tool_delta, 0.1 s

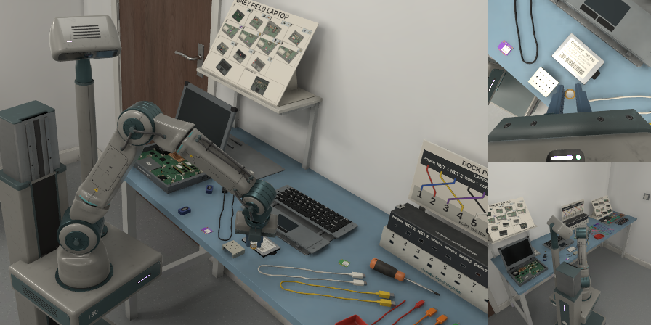R 104 956 1268, 3 92 38, 100 0 -7, 19. Base. Camera 1013, 4 48 87, 100 -8 0

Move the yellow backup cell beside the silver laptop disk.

R490501523500500501495 B500500500
